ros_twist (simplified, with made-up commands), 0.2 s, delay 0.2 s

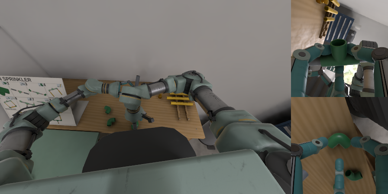R 325 20 75, 0 1 -100, -43 90 1, 47, tips 0 -32 147, 27 16 147, -27 15 147. L 486 10 148, -7 -97 -22, 76 -20 62, 30, tips 0 21 145, 16 -13 145, -24 -14 146. Base. Head -7 53. Camera 100 -7 599, 60 -7 -80, -12 -99 0

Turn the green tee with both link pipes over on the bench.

right_twist: {linear: {x: 0.000, y: 0.000, z: 0.000}, angular: {x: 0.00, y: 0.00, z: 0.00}}
right_gripper: {position: 0.047}
right_thumb: {thumb_x: 0.000, thumb_y: 0.000, thumb_z: 0.000}
right_index: {index_x: 0.000, index_y: 0.000, index_z: 0.000}
right_middle: {middle_x: 0.000, middle_y: 0.000, middle_z: 0.000}
left_twist: {linear: {x: -0.001, y: 0.020, z: -0.028}, angular: {x: 0.36, y: 0.54, z: 0.26}}
left_gripper: {position: 0.015}
left_thumb: {thumb_x: 0.000, thumb_y: 0.001, thumb_z: -0.005}
left_index: {index_x: 0.000, index_y: 0.000, index_z: 0.000}
left_middle: {middle_x: 0.006, middle_y: -0.006, middle_z: -0.005}
cmd_vel: {linear: {x: 0.000, y: 0.000}, angular: {z: 0.00}}
head: {pan: 0.00, tilt: 0.00}
